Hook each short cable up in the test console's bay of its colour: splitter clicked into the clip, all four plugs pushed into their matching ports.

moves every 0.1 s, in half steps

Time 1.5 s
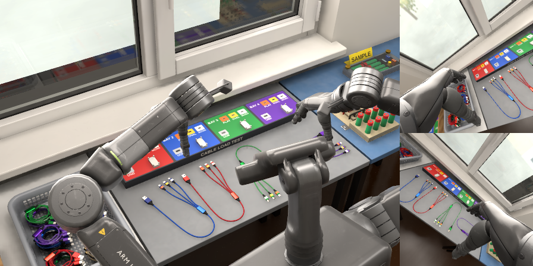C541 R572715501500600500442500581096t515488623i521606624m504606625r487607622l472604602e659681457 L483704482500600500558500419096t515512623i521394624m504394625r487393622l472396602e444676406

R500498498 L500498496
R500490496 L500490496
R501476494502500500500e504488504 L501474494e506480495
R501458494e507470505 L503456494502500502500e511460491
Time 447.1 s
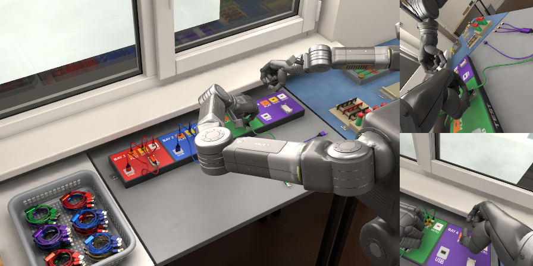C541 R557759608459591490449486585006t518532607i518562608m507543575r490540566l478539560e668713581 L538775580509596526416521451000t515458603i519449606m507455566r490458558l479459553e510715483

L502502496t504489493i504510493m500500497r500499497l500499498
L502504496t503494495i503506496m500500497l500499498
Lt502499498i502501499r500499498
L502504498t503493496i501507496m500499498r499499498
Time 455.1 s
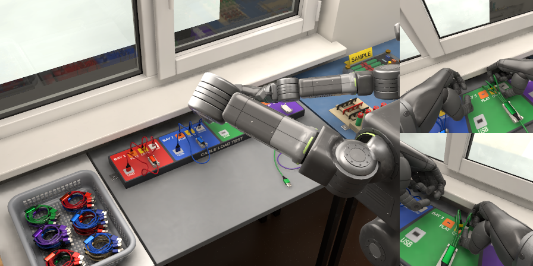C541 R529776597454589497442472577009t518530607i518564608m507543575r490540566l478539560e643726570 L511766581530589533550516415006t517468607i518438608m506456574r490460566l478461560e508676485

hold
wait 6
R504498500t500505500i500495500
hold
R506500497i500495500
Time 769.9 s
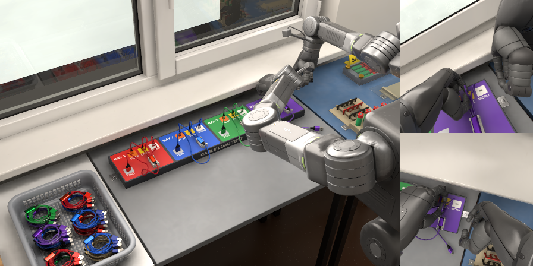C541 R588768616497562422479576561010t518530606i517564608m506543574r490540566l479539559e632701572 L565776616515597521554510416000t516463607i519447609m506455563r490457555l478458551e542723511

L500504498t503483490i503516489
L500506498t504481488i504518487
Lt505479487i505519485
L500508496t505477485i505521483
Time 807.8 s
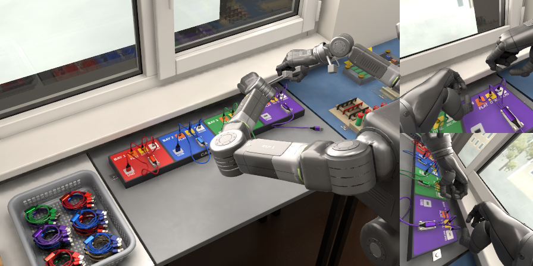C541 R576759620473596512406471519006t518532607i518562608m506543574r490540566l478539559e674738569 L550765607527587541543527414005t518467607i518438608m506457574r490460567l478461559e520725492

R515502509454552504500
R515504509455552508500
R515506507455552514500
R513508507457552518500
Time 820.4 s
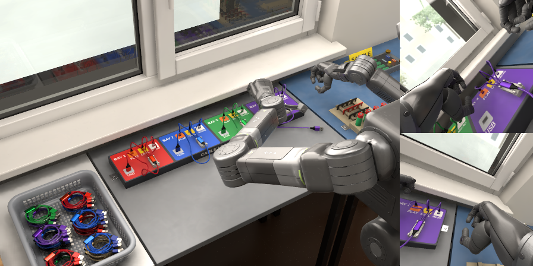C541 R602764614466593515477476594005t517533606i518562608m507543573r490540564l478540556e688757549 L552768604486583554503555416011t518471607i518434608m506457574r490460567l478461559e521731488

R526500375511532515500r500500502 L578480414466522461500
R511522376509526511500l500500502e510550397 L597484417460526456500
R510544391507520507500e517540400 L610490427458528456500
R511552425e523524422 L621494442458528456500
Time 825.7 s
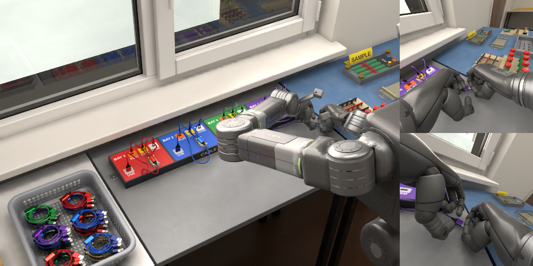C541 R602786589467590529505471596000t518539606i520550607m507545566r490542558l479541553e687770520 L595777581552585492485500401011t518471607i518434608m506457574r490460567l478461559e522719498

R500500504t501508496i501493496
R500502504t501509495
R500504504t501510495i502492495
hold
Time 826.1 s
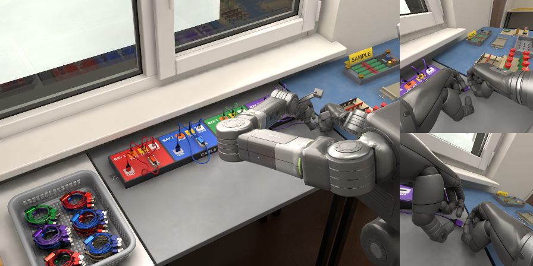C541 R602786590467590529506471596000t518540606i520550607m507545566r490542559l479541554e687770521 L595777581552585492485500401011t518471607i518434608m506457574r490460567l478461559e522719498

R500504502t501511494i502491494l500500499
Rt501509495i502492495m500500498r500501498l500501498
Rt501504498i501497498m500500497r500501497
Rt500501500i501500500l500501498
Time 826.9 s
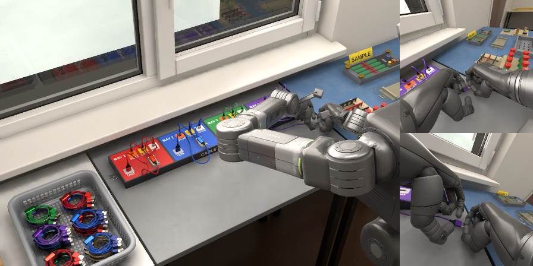C541 R602786590467590528506473596000t517539605i521551607m506545566r490541559l478541553e687770521 L595777581552585492485500401011t518471607i518434608m506457574r490460567l478461559e522719498

R492498497492502499500t502512494i502489493r500500501l501500501
R492498499492502497500t502514492i501488492m500500499r500501499l501500499e485498513
R494500501495500494500m500501497r500501498l500501498
R500504498499500494500t503512493i502488492m500500497r500501497
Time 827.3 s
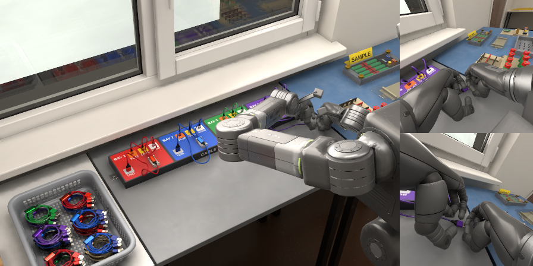C541 R601786590470592524506477597000t516541605i519550607m506544565r490542558l478541552e684770523 L595777581552585492485500401011t518471607i518434608m506457574r490460567l478461559e522719498

R501506494500502496500t503510495i502490494m500501498l500501498
R503504490499502494500t503512494i502489493m500501498r500501498
R505504486499506490500t504513493i503488492
R506504479499510488500t504514492i503487491
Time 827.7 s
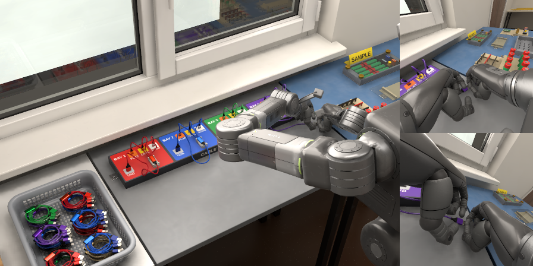C541 R602786588475594525508477597000t516541605i520550607m506545563r490543556l478542551e683770523 L595777581552585492485500401011t518471607i518434608m506457574r490460567l478461559e522719498

R506504475499510488500e484504496
R508502473499510486500e488500503
R508502473499510486500e489498507
R508502473499510488500e488498505
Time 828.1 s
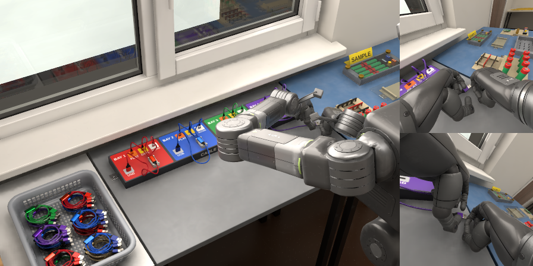C541 R604787583485596525513477596000t516541605i519550607m506545562r490543556l478542551e680770523 L595777581552585492485500401011t518471607i518434608m506457574r490460567l478461559e522719498

R508500477499508490500
R506500481499506492500t503511493i503489492m500500499r499501499l500500499
R503500486499504494500t503507496i502493495m500501497r499501498l500501498
R501500490500504496500t502501498i501498498
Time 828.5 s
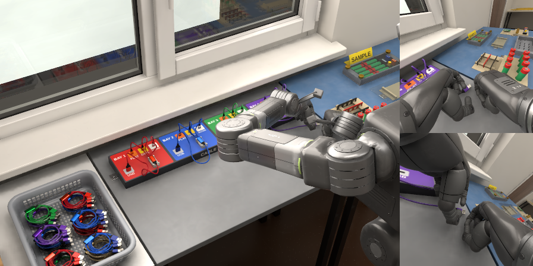C541 R605787580491597524515477596000t516541605i519550607m506546561r490544555l478543550e677770522 L595777581553585492485500401011t518471607i518434608m506457574r490460567l478461559e522719498

R502498496t502499500i501500500m501500500r500500499l501500500
Ri501501500m500498504r500499502l501499503
Rt501499500m500498506r500498504l501498504
Rm500499505r500498504
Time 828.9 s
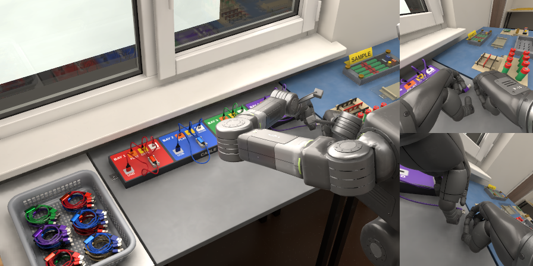C541 R605786580492597524516477596000t517540605i520552608m506544565r490542557l478541552e677770522 L595777581553585492485500401011t518471607i518434608m506457574r490460567l478461559e522719498

Ri500499499m500500504r500499503l501499503
Rt501503499i500497498r500500502
Rt501509495i501492494r500500501
Rt502510495i502491494m500500497r500501498l500501498
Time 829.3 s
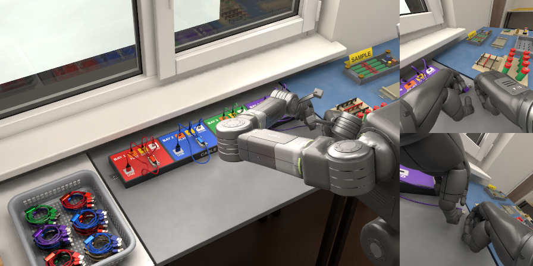C541 R605787580492597524516477596000t517540605i519551607m507544567r490542560l479540554e677770522 L595777581553585492485500401011t518471607i518434608m506457574r490460567l478461559e522719498

Rt501505497i501495497
Rt501500500i501499500r500501497
Rl500500499
Rm500500501r500500501l500500501
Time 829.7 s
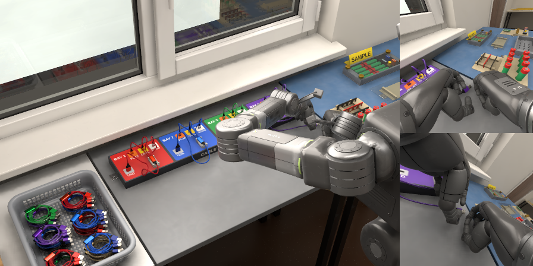C541 R605786580492597525516477596000t517540605i520551607m507544564r490543557l478541552e677770522 L595777581553585492485500401011t518471607i518434608m506457574r490460567l478461559e522719498

Rm500500502r500499502l501499502
Rm500500503l501499502
Rr500499502
Rl500500501
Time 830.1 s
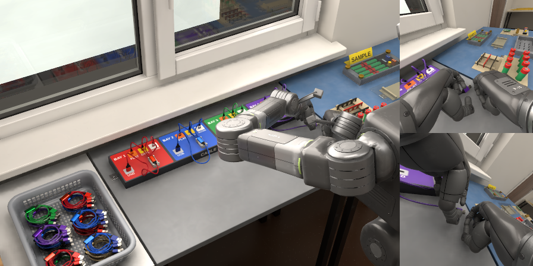C541 R605786580492597524516477596000t517540605i520551607m507544567r490542560l479540554e677770522 L595777581553585492485500401011t518471607i518434608m506457574r490460567l478461559e522719498

hold
hold
hold
Rm500500501
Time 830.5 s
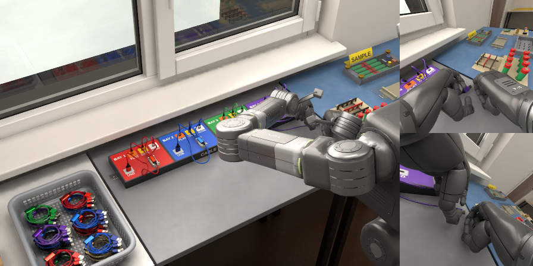C541 R605786580492597524516477596000t517540605i520551607m507544567r490541560l478540555e677770522 L595777581553585492485500401011t518471607i518434608m506457574r490460567l478461559e522719498

hold
hold
Rt501501500
hold
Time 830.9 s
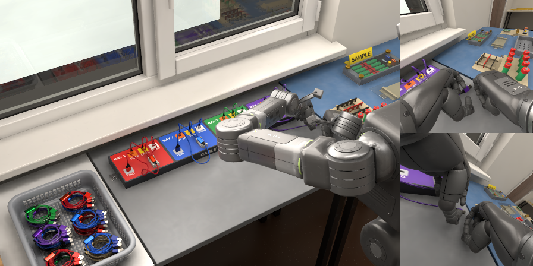C541 R605786580492597524516477596000t517540605i520551607m507544568r490541560l478540555e677770522 L595777581553585492485500401011t518471607i518434608m506457574r490460567l478461559e522719498

hold
hold
Ri500498499
hold
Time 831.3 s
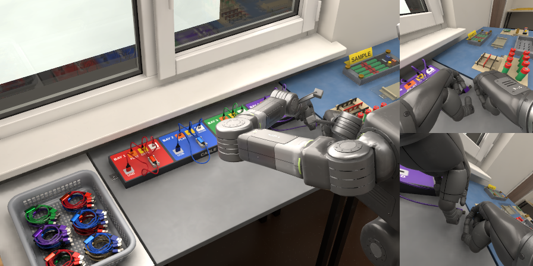C541 R605786580492597524516477596000t517540605i520551607m507544568r490541560l478540555e677770522 L595777581553585492485500401011t518471607i518434608m506457574r490460567l478461559e522719498

hold
hold
hold
hold
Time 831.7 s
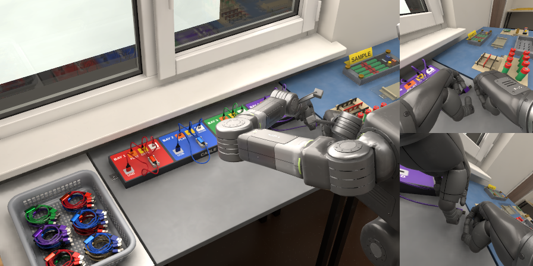C541 R605786580492597524516477596000t517540605i520551607m507544568r490541560l478540555e677770522 L595777581553585492485500401011t518471607i518434608m506457574r490460567l478461559e522719498

R504494498502496498500 L503500510500490504500
R508488497502492496500 L506504522501478506500
R514486495501486492500 L511510527501472508500
R520488494503480490500 L508520525501474508500
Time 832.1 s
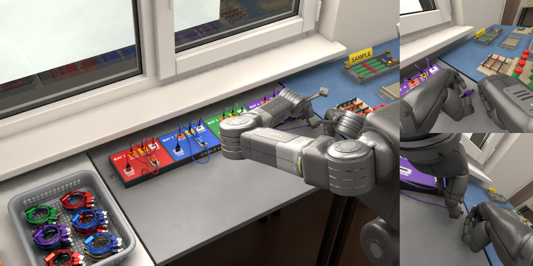C541 R607785579494597525508476597000t517539605i520551607m507544568r490541560l478540555e679770523 L596779586549587500500500400011t518471607i518434608m506457574r490460567l478461559e525720500

R521492492503478488500 L505528516500482504500e521518510
R522494494503480488500 L501532506e512516503
R514496495501484492500 L500528500
R508496495500490496500 L500522496
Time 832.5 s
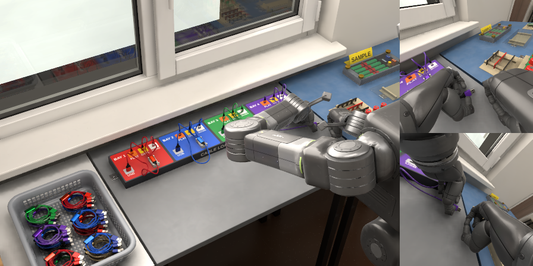C541 R610784579497597526494474596000t517539605i520551607m507544568r490541560l478540555e686769525 L597785588548588503505500400011t518471607i518434608m506457574r490460567l478461559e528723501

R504496498500496498500 L499512494500502500500l501501501
L499506490
L500502484500504498500
L502500478500506498500
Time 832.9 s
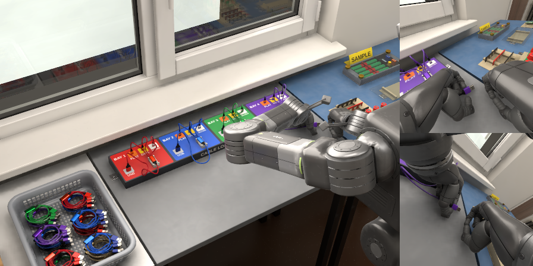C541 R611784579498597525492474596000t517539605i520551607m507544568r490541560l478540555e687768526 L597786586548588501503500400011t518472607i518434608m506457574r490460567l479462560e528724500

L504498474500508498500
L503496472500510498500l501499500
L502496474502508498500l500499500
L504498476502508498500
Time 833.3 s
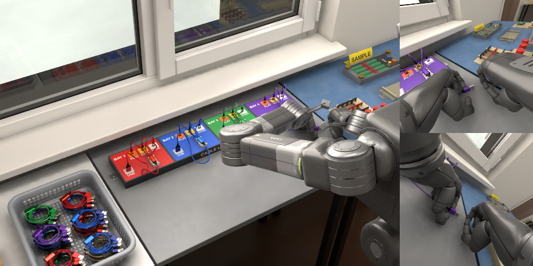C541 R611784579498597525493474596000t517539605i520551607m507544568r490541560l478540555e687768526 L597786580549587499497500400011t518472607i518434608m506457574r490460567l479461560e525724498

L502498480500506498500
L501496488
L500490498500502500500
L500480504
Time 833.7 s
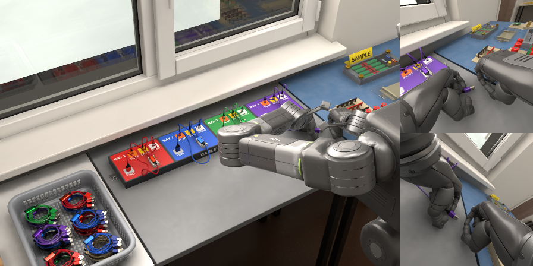C541 R611784579498597525493474596000t517539605i520551607m507544568r490541560l478540555e687768526 L597785579550587498495500400011t518472607i518434608m506457574r490460567l479461560e523723497

L496464502500500498500
L494452499500500496500e484470500
L492464497499500494500
L492480497
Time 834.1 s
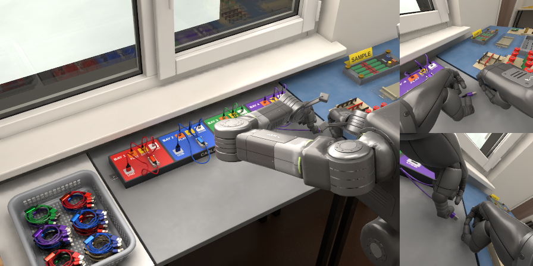C541 R611784579498597525493474596000t517539605i520551607m507544568r490541560l478540555e687768526 L596778579552585497495500400011t518472607i518434608m506457574r490460567l479461560e521718497

hold
hold
L500496500
hold
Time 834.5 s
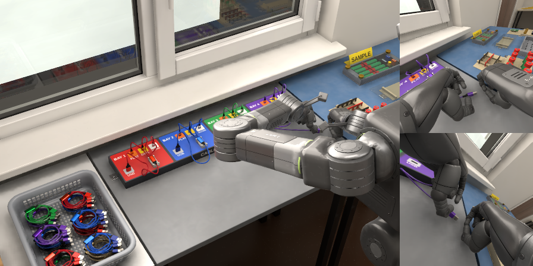C541 R611784579498597525493474596000t517539605i520551607m507544568r490541560l478540555e687768526 L596778579552585497495500400011t518472607i518434608m506457574r490460567l479461560e520718496

hold
hold
hold
L502498496
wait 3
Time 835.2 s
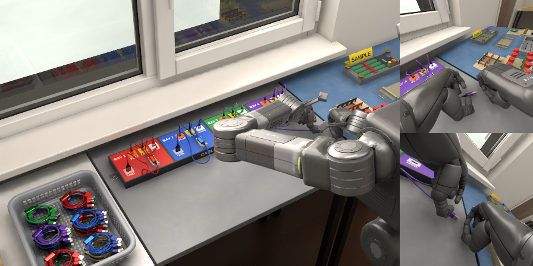C541 R611784579498597525493474596000t517539605i520551607m507544568r490541560l478540555e687768526 L596777578553585497495500400011t518472607i518434608m506457574r490460567l479461560e520718496

R486492501499506508500t500502500
R472488505497512514500
R464488505496514518500
R468496505496514516500
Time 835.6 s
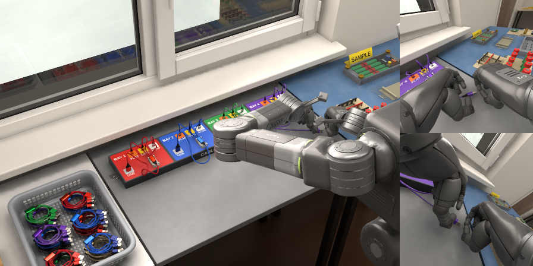C541 R606782579491597524501476597000t517540606i520551607m507544568r490541560l478540555e682770525 L596778578552585497495500400011t518472607i518434608m506457574r490460567l479461560e520718496

R480500504499508512500
R492506501e496500502
R498508500e502498504
R500508500500500500500e502498502
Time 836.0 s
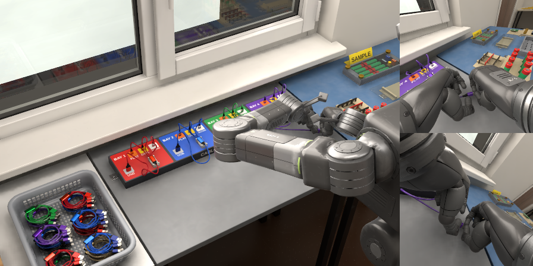C541 R603784580487596524506477597000t517540606i520551607m507544568r490541560l478540555e680770524 L596778578552585497495500400011t518472607i518434608m506457574r490460567l479461560e520718496

R502506498t501501499
R502506496
R502506498t502506497i501494497
R502506500t502512493i502489493m500500499r500500499
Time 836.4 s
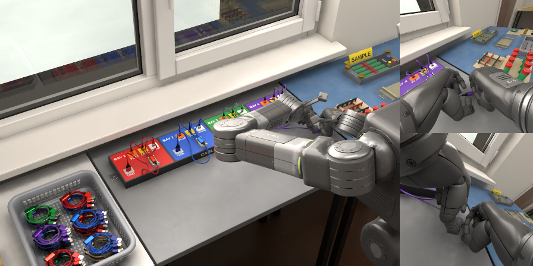C541 R603784580487596524506477597000t517540605i521550606m507544568r490541560l478540555e680770524 L596777578552585497495500400011t518472607i518434608m506457574r490460567l479461560e520718496

R502506502t502515491i502486491m500500497r500501498l500501498
R503506506500498498500r500501497
R503508508498496498500t503515492m500500497
R503508508498496498500m500500497r500501498l500500498
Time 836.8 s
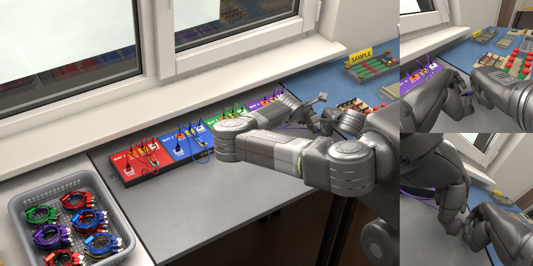C541 R603784581487596524505477597000t516540605i520550606m507544565r490542558l478541553e681770525 L596777578552585497495500400011t518472607i518434608m506457574r490460567l479461560e520718496

R501508508m500501498
R501510510500498498500
R501510508r500500499l501501499
R501512506498496498500i503487492
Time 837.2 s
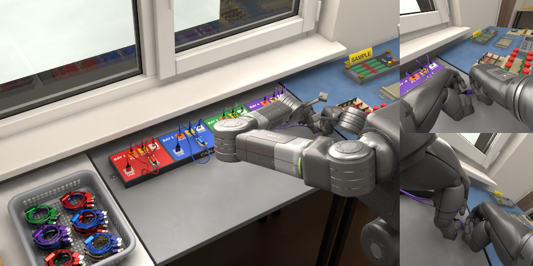C541 R603784582486596524503477597000t516540605i520550606m507545563r490543557l478541551e681769526 L596777578552585497495500400011t518472607i518434608m506457574r490460567l479461560e520718496

R500512502
R500504502500498500500i503487491m500500499
R500504500
R502504502500498500500
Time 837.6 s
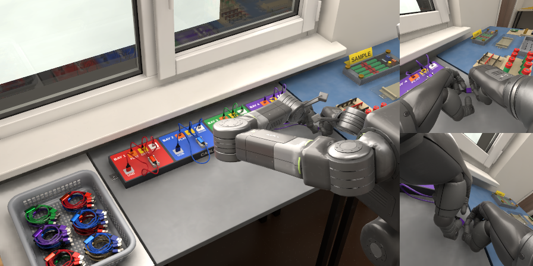C541 R603786583486596522501478597000t516541606i519550607m507545563r490543556l478542551e682769526 L596777578552585497495500400011t518472607i518434608m506457574r490460567l479461560e520718496

hold
hold
R500504500t503513492i502488492m500500499r499501499l500500499
Rt503512493i502489493r499501498
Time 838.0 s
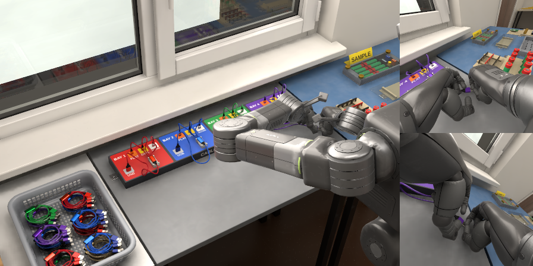C541 R603786584486596522501478597000t516541606i520550607m507545562r490543556l478542550e682769526 L596777578552585497495500400011t518472607i518434608m506457574r490460567l479461560e520718496

Rt504514491i503487491r500501499
Rl500500501
Rm500500501r500500501
hold
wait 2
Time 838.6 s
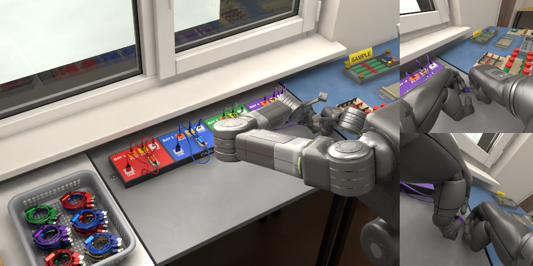C541 R603786584486596522501478597000t516541606i519550607m507545562r490544556l478542551e682769526 L596777578552585497495500400011t518472607i518434608m506457574r490460567l479461560e520718496

L503510512500502502500t499503500i499497500
L508524523500504504500
L511538527500506504500
L508542523500504504500
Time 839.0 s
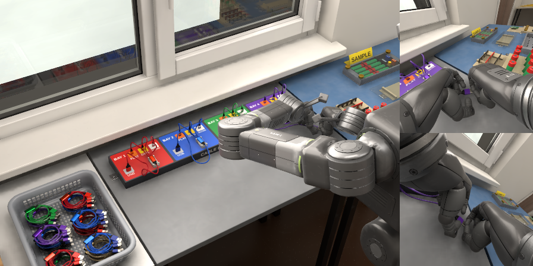C541 R603786584486596522501478597000t516541606i519550607m507545562r490544556l478542551e682769526 L597782582551586496492500400015t517474607i517432608m506457574r490460567l479461560e524719500

L503534514
L500522504
L500512498l500500499
hold
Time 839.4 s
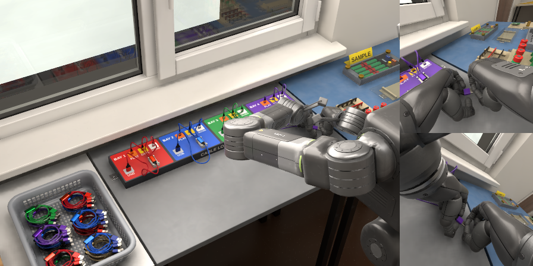C541 R603786583486596522501477597000t516541606i519550607m507545562r490544556l478542551e682769526 L597787584550587496492500400016t518474606i517431608m506457574r490460566l479461560e527722501

L500506498
hold
Lr501500500l501501500
Lt500495500i501505500l501500500
L502506498
hold
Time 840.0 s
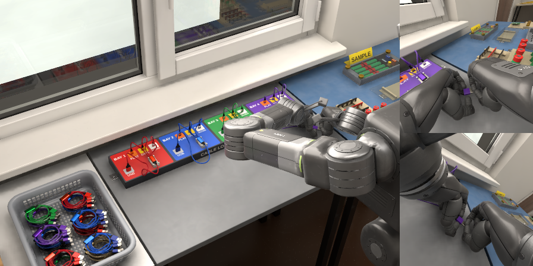C541 R603786583486596522501477597000t516541606i519550607m507545562r490544556l478542551e682769526 L597787584550587496492500400010t518471606i518435608m506457574r491460566l479461559e527722501

Li500505500r499500500
hold
Lt499498500i499500500
Lt500497500
hold
Lt500497500i500499500
Lt499497500
hold
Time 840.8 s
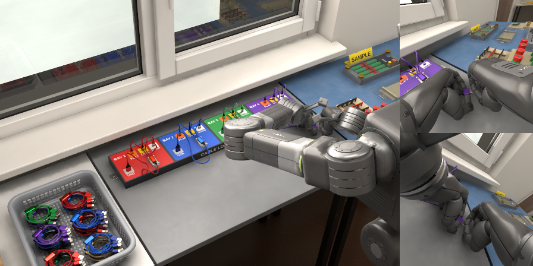C541 R603786583486596522501477597000t516541606i519550607m507545562r490544556l478542551e682769526 L598787584550587496492501400004t518466606i518436607m506457574r490460566l479461559e527722501

hold
Lt499500501
Lt500492496i501510496m500500499r500500499l500500499
Lt502482489i504519489m500500497r500500497l500500497
Lt503474481i506525482m500500497
Li506525483m500500497r500500497
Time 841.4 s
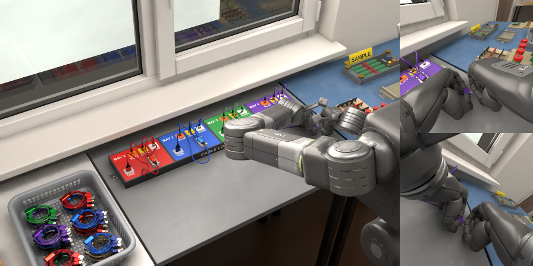C541 R603786583486596522501477597000t516541606i519550607m507545562r490544556l478542551e682769526 L597787584550587496492501400003t518464606i518437607m506457571r490460563l479461557e527722501

Lm500500497r500500497l501499498
Lm500500497l501499498
Li506526482m500500497r500500497l501499498
Lm500500497r500499497l500500498
hold
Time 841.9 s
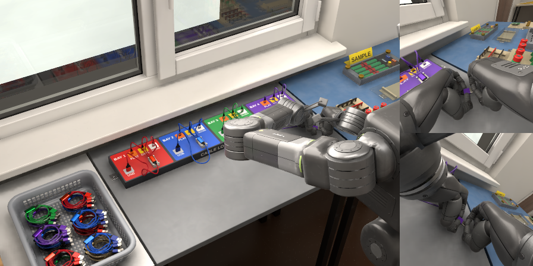C541 R603786583486596522501477597000t516541606i519550607m507545562r490544556l478542551e682769526 L597787584550587496492501400002t518463606i518437607m506456566r490460559l479460554e527722501

Lm500500497r500499497l500500498
R502500498
R508494497
R516490500499502494500 L500492496500502502500m500499498r500499499l500499499
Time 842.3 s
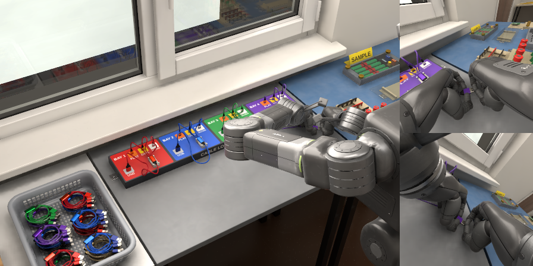C541 R604786583486597522501478597000t516541606i519550607m507545562r490544556l478542551e683769526 L597787584550587496491501400002t519463606i518437607m506456564r490459557l479460552e527722501

R526488504503504486500 L495472490500502504500e486476499
R528490503502504482500 L487448485503508512500t503476481i506526483m500499499r500499499l500499499
R526494502502504482500 L476432478510516523500t502479485i505523486m500499499l500499499
R520494500503504488500 L467430473515522535500t501483488i504519489r499499499
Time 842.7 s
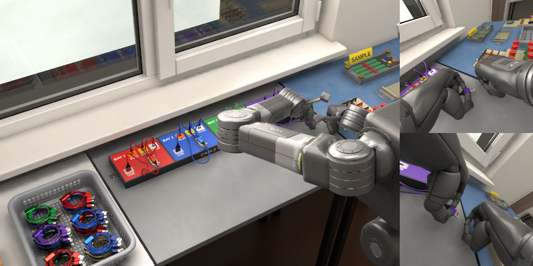C541 R610784584499597524501476597000t516541606i519550607m507545562r490544556l478542551e683768528 L593777581539592497483504401002t521464607i518438608m506455562r490458556l478458551e523714501

R510496499501502494500 L463444469520528542500t500480485i504521487
Rt503513492i503488492m500500499r500500499l500500499 L461456471522532546500t500477483i505523485r500499500
R500496498t502507495i501493495m500501498r500501498l500501498 L461464473524532546500t501475480i506525482r500499500
Rt502502498i501498498m500501497 L460468480526530546500t501474479i505526481e478454484
